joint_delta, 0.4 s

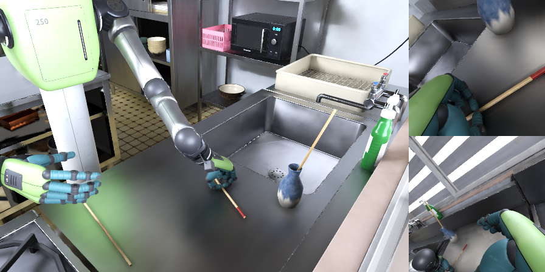R joints 22 22 6 94 80 -67 28, 599 -201 1044, 3 96 -29, 100 -3 1, 96, tips 15 -12 123, 21 106 124, 4 106 125, -13 107 122, -28 104 102. L joints 46 0 -34 50 -13 -92 94, 669 177 796, 1 0 -100, -35 -94 0, 0, tips 18 -37 105, 19 -55 107, 6 -44 66, -10 -41 59, -21 -40 53. Camera 1131 -377 1418, -60 61 -51, 71 70 1

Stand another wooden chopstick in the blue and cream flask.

L490513505558498475493500t500497499i500503499m500499499r500498498l500499499
